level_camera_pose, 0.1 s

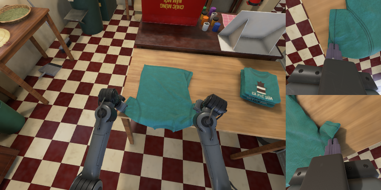R 307 670 321, 12 94 33, 89 5 -46, 2. L -116 707 353, 16 97 21, 80 0 -60, 2. Base. Head 8 58. Camera 1505, 0 85 53, 100 0 0
R577668330512594533589505454002 L471677338516597521580500440002 B500500500 E500500

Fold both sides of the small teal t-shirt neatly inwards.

R575665330511593534591505458000 L471677338516597521580500440000 E499500
